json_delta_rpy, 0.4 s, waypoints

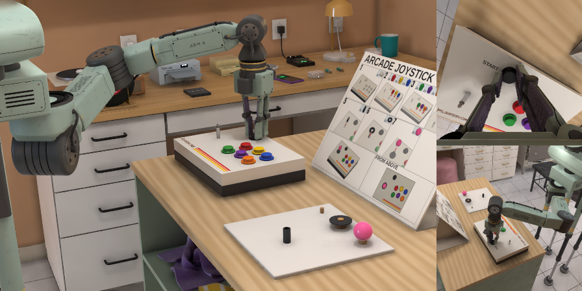R 755 89 82, 0 0 -100, 47 -88 0, 23. Base. Camera -41 -1439 602, 39 87 -31, 90 -43 -5

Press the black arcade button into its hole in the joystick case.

{"arm": {"position": {"x": 0.1, "y": -1.1, "z": 3.0}, "rotation": {"roll": -0.1, "pitch": 0.0, "yaw": -0.1}, "grip": 0.32}}
